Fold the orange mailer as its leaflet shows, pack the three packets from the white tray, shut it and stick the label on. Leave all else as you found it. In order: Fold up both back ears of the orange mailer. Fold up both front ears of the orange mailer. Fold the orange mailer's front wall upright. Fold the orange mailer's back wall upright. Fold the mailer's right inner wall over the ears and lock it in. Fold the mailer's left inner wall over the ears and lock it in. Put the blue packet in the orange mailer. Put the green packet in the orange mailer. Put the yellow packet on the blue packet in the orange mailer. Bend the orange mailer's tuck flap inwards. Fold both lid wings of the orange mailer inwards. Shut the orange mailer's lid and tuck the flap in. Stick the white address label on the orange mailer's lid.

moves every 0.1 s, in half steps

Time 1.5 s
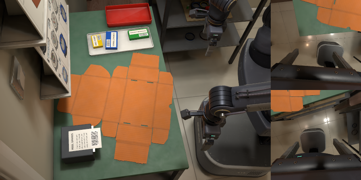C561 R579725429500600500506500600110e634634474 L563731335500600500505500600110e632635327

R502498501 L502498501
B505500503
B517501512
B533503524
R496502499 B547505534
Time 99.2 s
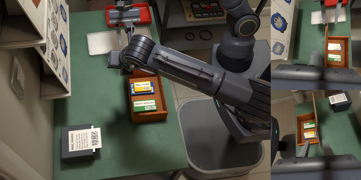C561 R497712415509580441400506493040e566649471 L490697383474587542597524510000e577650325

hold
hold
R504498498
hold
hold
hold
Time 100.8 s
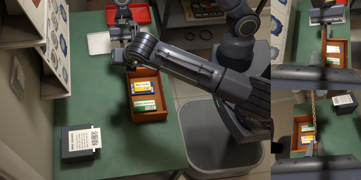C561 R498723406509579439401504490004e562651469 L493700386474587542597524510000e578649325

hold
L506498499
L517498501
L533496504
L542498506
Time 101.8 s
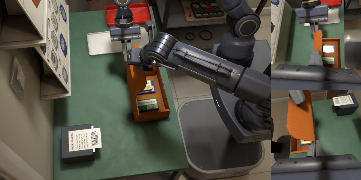C561 R498723406509579439401503489003e562651469 L505702388473587542596525511000e588644322

L527540502
L518544500
L510544498
L505540497
L503526497
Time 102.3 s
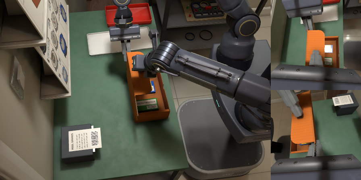C561 R498723406509579439401503489002e562652469 L509711388473587542596525510000e588644320

L498506496
L485464496
R502498501500502500515 L472428487498500499510
R503498500 L469430456494498492500
L476458421487498484523
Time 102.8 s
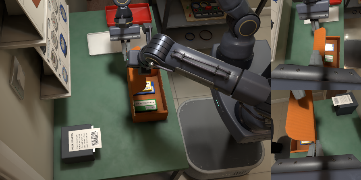C561 R498723406509579439401503490006e562651469 L504701383477589539597521510003e587645321

L492488396483498476500
L505502383482498472526
L513508379482498472500
L514516382480498474500
L505542399485498480500
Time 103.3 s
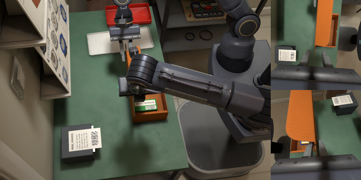C561 R498723406509579439401503490017e562651469 L505702353497597524599500510036e582648319

R501498506504500501500 L497570425492498488482
R498498527526500503500 L498594462495500493500
R495496553547498505500 L499596494
R494492567561496508500 L502564507
R494494567561498508500 L502522504
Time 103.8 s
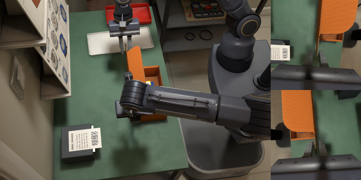C561 R497722416506594467401503490017e564648463 L504722347502598521599496510018e578653315

R497494542540500504500
R499496520
hold
R502500501
hold
hold
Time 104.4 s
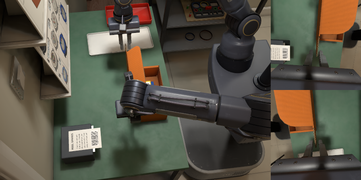C561 R496722420505598479401504490017e565647459 L504722347501598521599496510018e578653315

R504500501500498500494 L506500502500498500494
R506500502500496500482 L509500505500498500482
hold
R502498501
hold
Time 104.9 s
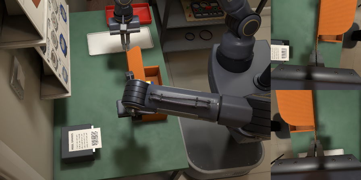C561 R496722420506598479401504489002e565647460 L505722348501598521599496511002e579653315

L503498500
hold
hold
Re503496487
Re506492474
Re507492469
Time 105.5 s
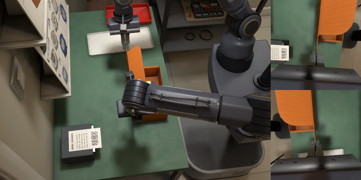C561 R496722420506598479401504489002e565646457 L505722348501598521599496511002e579652315

Re506494471
R504498501502504501500e510492472 L504498501500496500500
R514498501500524503500e524482483 L513498503499476502500
R524498502502544504500 L523498506499456504500
R531498500502556504500 L529498508498444506500
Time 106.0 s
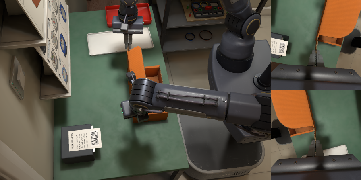C561 R499722421501598479400502504002e571642453 L507722348496598521596498526002e583649315

R533498498502560504500 L530498511499440504500
R531500494502558504500 L527498514499442504500
R529500493501558506500 L526500516499442504500
R529500490499560504500 L523500519499440504500
R527500486499560504500 L522500521502440504500
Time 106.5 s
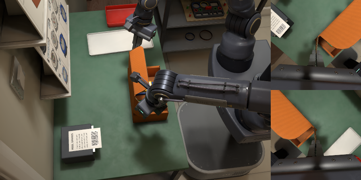C561 R507722419485597483419498558002e583635453 L514722352481597514566502575002e594641319

R524500483497558503500 L521500522502442504500
R524502483497558503500 L519500524502440504500
R522502482497558503500 L515502525502442504500
R521502478496560505500 L513502526503442505500
R517502476495560503500e527494457 L511502527503440505500
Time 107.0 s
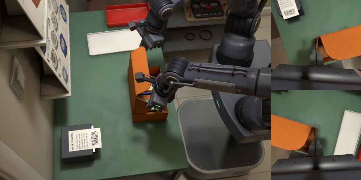C561 R512723414474596491459497591002e591632448 L518723358472596503520502598002e599637325

R515502476495558503500 L508502528503440505500
R512502476495558503500 L506502528505442507500
R511504478493554505500 L505502525505446507500
R517510485493536515500 L512508517503464518500
R523516498494514529500 L521516509499486530500
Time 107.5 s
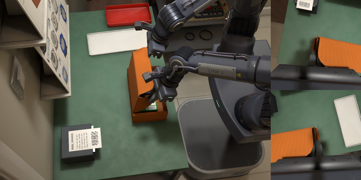C561 R514724409462593499500501600002e598631436 L519724363463592493478499598002e600635332

R527522504495502535500 L526520503495498535500
R526524503495500535500 L523522503495500535500
R523526503495500535500 L522524502495500535500e520492511
R523528503495500535500 L523524503495500535500e509494515
R522530502496500536500 L522526502495498535500
